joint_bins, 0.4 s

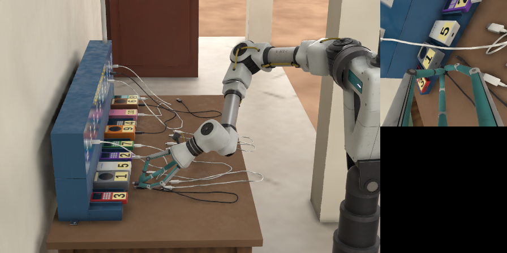R joints 78 50 -121 112 0 -63 -67, 666 -221 54, 79 -8 -60, -60 6 -80, 5, tips 0 -3 195, 12 2 198, -12 2 198. Torso joints 380. Base. Camera 651 1595 1052, -7 -91 -40, -100 8 0

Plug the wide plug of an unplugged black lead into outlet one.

162 126 136 149 169 117 104 0 128 128 128 128 129 128 128 129 128 129 128 128 128
